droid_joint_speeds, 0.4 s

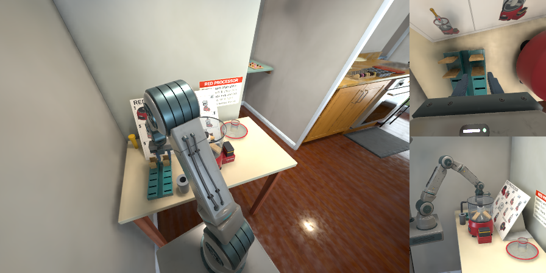R joints -15 26 -8 108 5 45 20, 534 70 97, 1 0 -100, -28 -96 -1, 44. Torso joints 554. Base. Camera -2 110 684, 66 -36 -66, -48 -88 0

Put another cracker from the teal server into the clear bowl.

[0.02, 0.06, 0.01, 0.03, 0.01, -0.09, -0.03, 0.60, 0.000, 0.000, 0.000, 0.000]
